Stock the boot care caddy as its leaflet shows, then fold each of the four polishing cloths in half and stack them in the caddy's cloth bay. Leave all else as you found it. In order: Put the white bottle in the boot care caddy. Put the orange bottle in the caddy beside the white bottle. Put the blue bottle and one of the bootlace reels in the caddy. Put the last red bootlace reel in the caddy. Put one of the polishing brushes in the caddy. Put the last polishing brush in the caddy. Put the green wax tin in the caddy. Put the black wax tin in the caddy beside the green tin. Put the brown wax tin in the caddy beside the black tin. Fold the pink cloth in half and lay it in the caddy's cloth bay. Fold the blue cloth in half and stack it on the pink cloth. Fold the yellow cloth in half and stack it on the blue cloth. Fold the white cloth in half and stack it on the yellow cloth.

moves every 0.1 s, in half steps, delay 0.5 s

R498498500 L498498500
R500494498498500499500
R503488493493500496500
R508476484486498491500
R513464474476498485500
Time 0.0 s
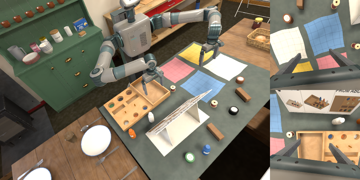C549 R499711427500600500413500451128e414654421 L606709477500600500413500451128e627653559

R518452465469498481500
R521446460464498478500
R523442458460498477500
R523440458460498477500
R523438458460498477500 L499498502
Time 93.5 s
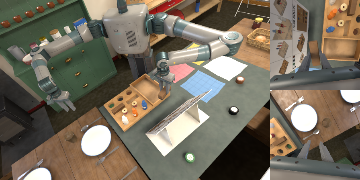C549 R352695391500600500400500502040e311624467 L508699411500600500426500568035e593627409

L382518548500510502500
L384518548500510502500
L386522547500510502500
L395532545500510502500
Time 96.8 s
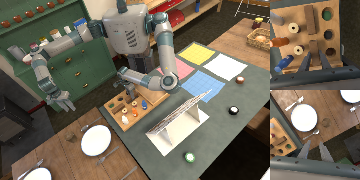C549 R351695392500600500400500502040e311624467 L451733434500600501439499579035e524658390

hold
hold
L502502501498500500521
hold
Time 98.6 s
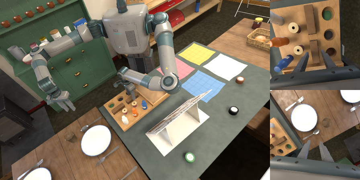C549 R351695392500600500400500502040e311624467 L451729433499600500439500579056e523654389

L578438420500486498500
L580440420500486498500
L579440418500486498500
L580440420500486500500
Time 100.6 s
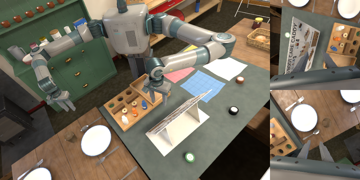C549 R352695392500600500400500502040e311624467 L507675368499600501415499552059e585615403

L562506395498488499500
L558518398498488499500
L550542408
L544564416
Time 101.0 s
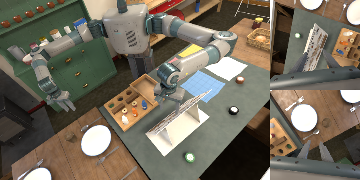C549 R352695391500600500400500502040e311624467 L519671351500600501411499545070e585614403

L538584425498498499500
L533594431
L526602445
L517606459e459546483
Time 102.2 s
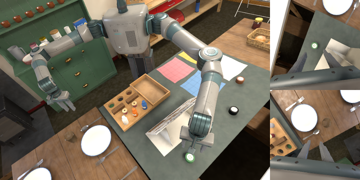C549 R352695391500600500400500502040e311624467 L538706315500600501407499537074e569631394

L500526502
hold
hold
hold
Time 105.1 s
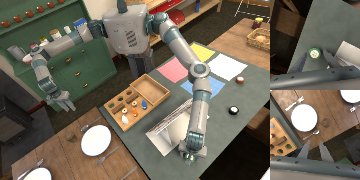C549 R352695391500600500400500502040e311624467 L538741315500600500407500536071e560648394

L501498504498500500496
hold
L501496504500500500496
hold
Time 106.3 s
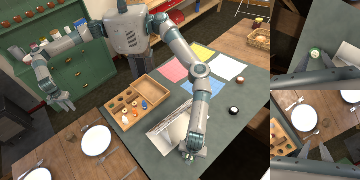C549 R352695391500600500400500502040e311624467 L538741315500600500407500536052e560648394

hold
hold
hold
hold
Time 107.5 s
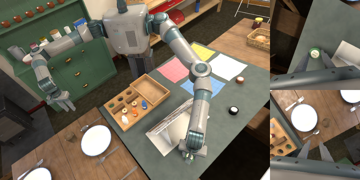C549 R352695391500600500400500502040e311624467 L538737315500600500407500536052e562645394

L489368515500502500500
L483370523
L472374531500504500500
Re503504495 L464378539e506442501
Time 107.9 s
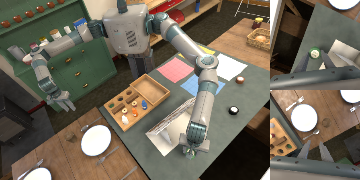C549 R352695392500600500400500502040e311624467 L538716315500600500407500536052e569634394

L459380544502504500500
L455382545502504500500
L448396551502506500500
L442412559502506500500
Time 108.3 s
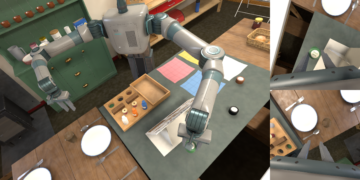C549 R352695391500600500400500502040e311624467 L535694318500600499407500537052e573624396

L429440572502508500500
L416462581500508502500e493484497
Re503496493 L408482589500510502500e491490496
L404490592500510502500e484494492
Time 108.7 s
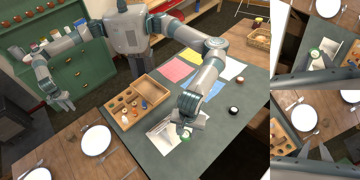C549 R352695392500600500400500502040e311624467 L526672326501600499408501540052e575615397

L403498593502512501500e474496487
L404506590502512501500
L404520588502512501500
L403532584502512501500
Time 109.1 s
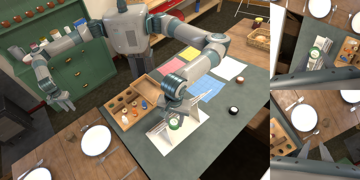C549 R352695392500600500400500502040e311624467 L514666338501600499410501543052e575611397

L402544582502512501500
L404550580502512501500
L405550578500510500500
L405550578500510500500
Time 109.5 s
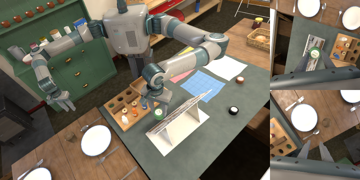C549 R352695392500600500400500502040e311624467 L498667353501600499413501549052e571611395

L405552578500512502500e428522474
L405552578500512502500e422526475
L407552577500512502500e416526476
L408552579500512502500
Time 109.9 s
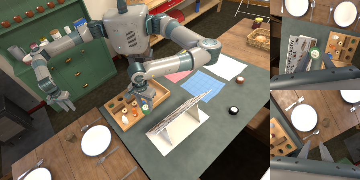C549 R352695391500600500400500502040e311624467 L481675366501600500417501555052e562615391

L407550577500512502500
L407550577500512502500
L407550577500510500500
L408552579500510500500
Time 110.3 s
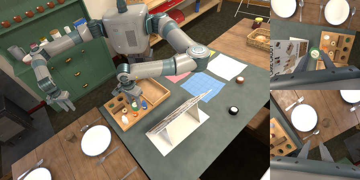C549 R352695392500600500400500502040e311623467 L465684379500600499421501561052e549619386

L407550577500512500500
L407550577500512502500
L407550575500512502500e392538511
L407552577500510502500e391534515
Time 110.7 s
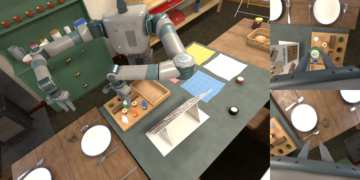C549 R351695392500600500400500502040e311624467 L446694394500600500425501567052e533625384

L409552575500510502500e392536521
L413554574500510502500
L419560568500508502500
L428566560
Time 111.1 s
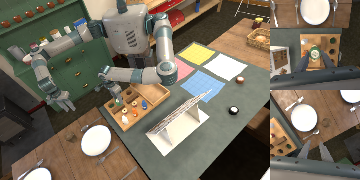C549 R351695392500600500400500502040e311624467 L430704407501600500430500572052e514631384

L443572548
L455574537
L475570524
L487564513
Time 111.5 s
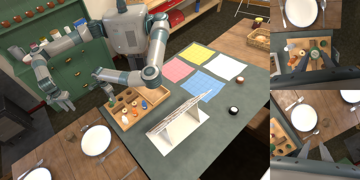C549 R351695392500600500400500502040e311624467 L414714419501600500434500575052e495638388

L497548507
L500532502
L502516501
hold
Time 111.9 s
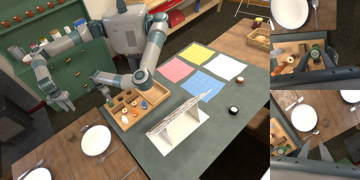C549 R351695392500600500400500502040e311624466 L407725425500600501434500575052e486647394

hold
hold
hold
hold
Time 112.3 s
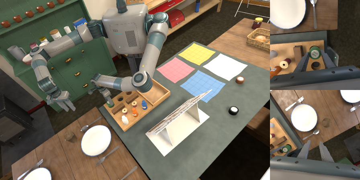C549 R352695391500600500400500502040e311624466 L406732425500600500434500575052e485652395

hold
L504498499
hold
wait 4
L503500503
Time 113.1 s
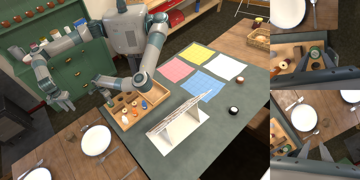C549 R351695392500600500400500502040e311624466 L407733425500600500434500575052e485652395

L503506503
L503514503
L502520501
L502524501
L502522501e495510505
L502518501e495506503
hold
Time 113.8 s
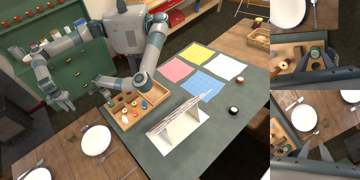C549 R351695392500600500400500502040e311624466 L407733425500600500434500575052e485653395

hold
hold
L502500501500502500518
hold
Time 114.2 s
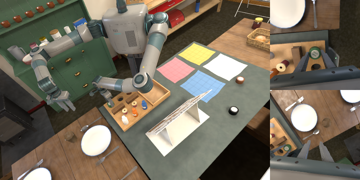C549 R351695392500600500400500502040e311624466 L407738425500600500434500575052e485654396

hold
hold
hold
hold
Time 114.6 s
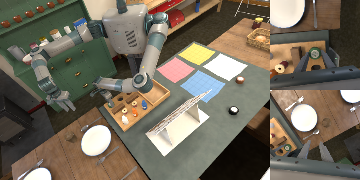C549 R351695392500600500400500502040e311624466 L407738425500600500434500576064e485654396

L500486502
L500470502
L502442501
L508422500
L524410496500498500500
L544416494500496500500
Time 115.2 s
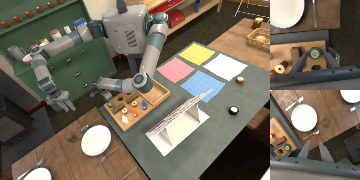C549 R351695392500600500400500502040e311624466 L407738425500600500435500576070e485654396

L575432487500494500500
L600448481500494500500e587466467
L620458476500492500500e609466466
L626464477500492498500
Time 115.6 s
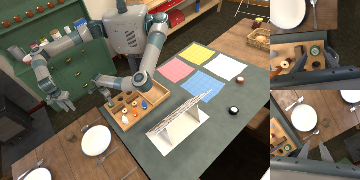C549 R351695392500600500400500502040e311624466 L408727425500600500435500576070e486648394

L628466476500490498500
L628468478500492498500
L630468478502492500500
L630472478502492500500
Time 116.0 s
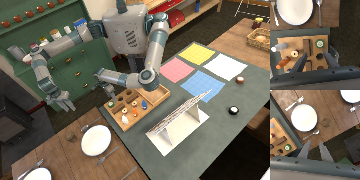C549 R352695391500600500400500502040e311624466 L422717422499600500432500573070e500642388

L632476477501492498500
L633482479500492498500
L633484479500494498500e641476524
L633486481500494498500e646476534
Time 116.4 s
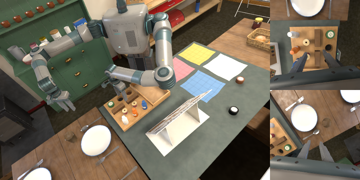C549 R351695392500600500400500502040e311624467 L444711418499600499428500570070e522637385

L633486481500494498500e646474544
L633486481501494498500
L631486480502494500500
L631486482500494500500
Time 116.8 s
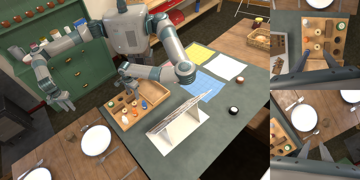C549 R352695392500600500400500502040e311624467 L466708413499600499425500567070e547634387

L631486480500494500500
L634486483500494498500
L633490487500494498500
L633492496500494498500
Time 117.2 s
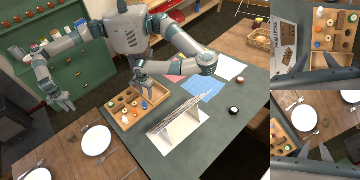C549 R352695392500600500400500502040e311624467 L489705410500600500423500564070e572630396

L631496506500492498500
L631500517500492498500
L631502523500492498500
L630504527500492500500
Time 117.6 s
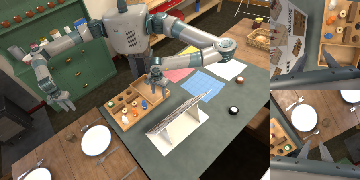C549 R352695392500600500400500502040e311624467 L514703406499600500421500561070e596627412

L630504527500492500500
L630504527500492500500
L632502527500492498500
L630502527500490498500e538484635
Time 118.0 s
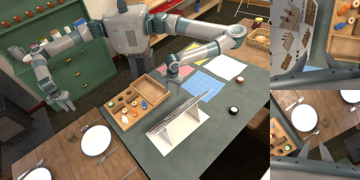C549 R352695391500600500400500502040e311624467 L534703408500600500418500558070e614625435

Re503504495 L629504525500490498500e528490627
Re503504495 L628506519500490498500e519494615
L624510504500490498500e512494588
L620516486500488498500e507494556
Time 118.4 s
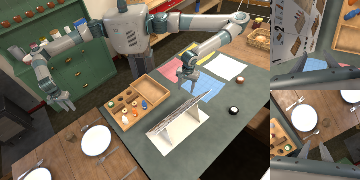C549 R352695392500600500400500502040e311624467 L556704412499600500416499554070e626622460

L614522461500486498500e502498518
L608528444500484498503e500502490
L605530432500484498500e499504469
L604530426500482498504e496504458
